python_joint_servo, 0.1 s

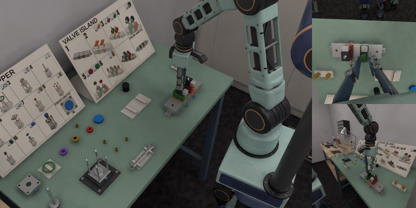R joints 23 16 -2 123 1 40 145, 379 -165 118, 0 0 -100, -15 99 0, 24. Torso joints 430. Base. Camera 8 765 1115, 31 -59 -75, -89 -46 0
arm.servo_j([0.405, 0.278, -0.040, 2.155, 0.013, 0.704, 2.537])
arm.gripper.move(0.024)
torso.move(0.430)
base.move(0.000, 0.000, 0.000)

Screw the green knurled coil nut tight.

arm.servo_j([0.404, 0.279, -0.041, 2.157, 0.014, 0.701, 2.545])
arm.gripper.move(0.039)
